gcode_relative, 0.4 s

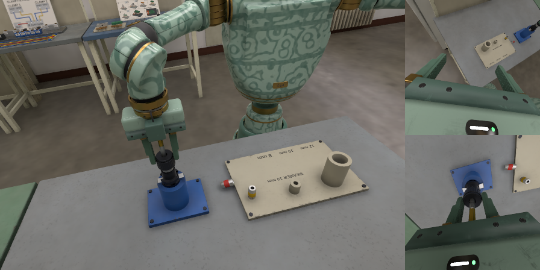R 571 -421 1024, 0 0 -100, -10 99 0, 39. L 437 225 1223, 56 -38 -73, -55 -84 2, 110. Base. Camera 943 -342 1363, -78 2 -62, 9 99 -9

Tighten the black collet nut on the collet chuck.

T1 G91 G1 X0.2 Y-0.3 Z-0.2 A0.0 B0.2 C-0.3 S50.5
